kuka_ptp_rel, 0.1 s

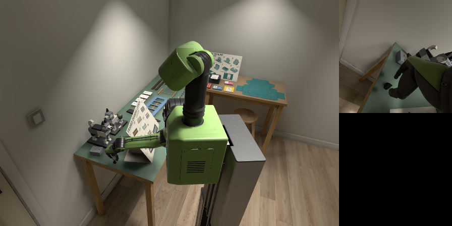R joints 0 30 77 -51 34, 450 -462 47, -9 -18 -98, 86 -51 1, 19, tips 15 23 124, 15 70 125, 7 43 74, -10 41 66. Torso joints 870. Base. Camera 160 509 1072, -6 -82 -57, -100 6 2

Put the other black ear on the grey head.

PTP_REL {A1 0.53, A2 -0.56, A3 -2.50, A4 2.24, A5 -0.34}
GRIP(18.3)
